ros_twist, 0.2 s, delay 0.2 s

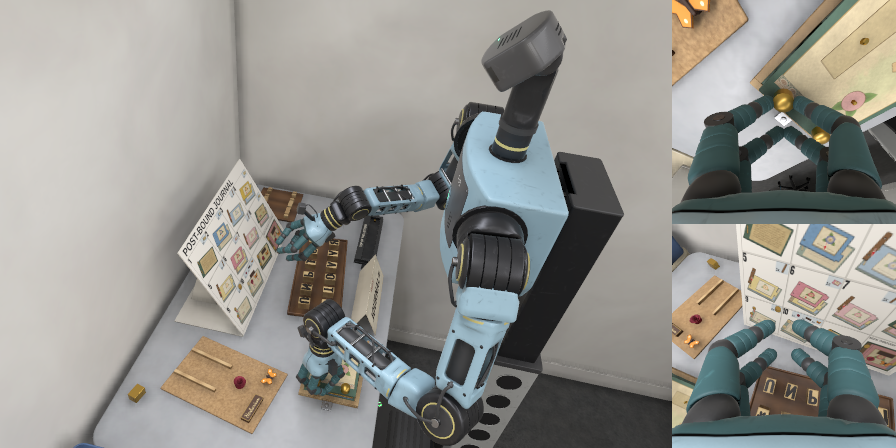R 482 -82 197, 71 27 -65, 36 -93 0, 16, tips 19 -16 131, 19 16 131, -19 16 131, -19 -16 131. L 319 190 49, -5 6 -100, -69 -72 -1, 17, tips 18 16 131, 19 -17 131, -19 -6 127, -19 7 127. Base. Camera 254 830 1083, 9 -76 -64, -98 -19 9

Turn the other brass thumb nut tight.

right_twist: {linear: {x: 0.000, y: 0.000, z: 0.000}, angular: {x: 0.00, y: 0.00, z: 0.00}}
right_gripper: {position: 0.016}
right_thumb: {thumb_x: 0.000, thumb_y: 0.000, thumb_z: 0.000}
right_index: {index_x: 0.000, index_y: 0.000, index_z: 0.000}
right_middle: {middle_x: 0.000, middle_y: 0.000, middle_z: 0.000}
right_ring: {ring_x: 0.000, ring_y: 0.000, ring_z: 0.000}
left_twist: {linear: {x: 0.036, y: -0.001, z: 0.001}, angular: {x: -0.01, y: -0.04, z: -2.12}}
left_gripper: {position: 0.002}
left_thumb: {thumb_x: 0.000, thumb_y: 0.000, thumb_z: 0.000}
left_index: {index_x: 0.000, index_y: -0.007, index_z: 0.003}
left_middle: {middle_x: 0.000, middle_y: 0.000, middle_z: 0.000}
left_ring: {ring_x: 0.000, ring_y: 0.000, ring_z: 0.000}
cmd_vel: {linear: {x: 0.000, y: 0.000}, angular: {z: 0.00}}
